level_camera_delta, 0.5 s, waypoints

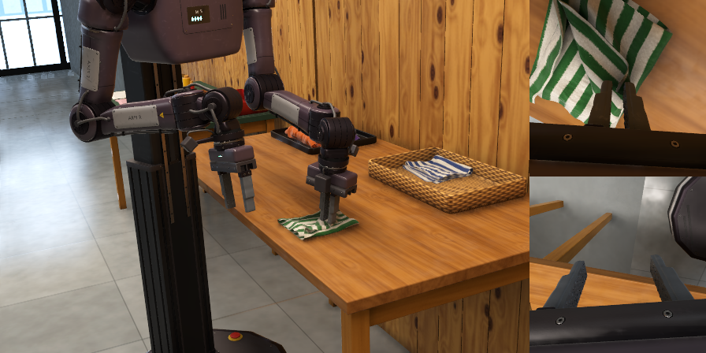R -81 451 1240, 10 98 -14, -55 17 82, 70. L 114 551 1394, -11 99 9, 74 14 -66, 12. Base. Camera 588, -2 30 95, 100 6 0

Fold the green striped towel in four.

L504501495496500495491
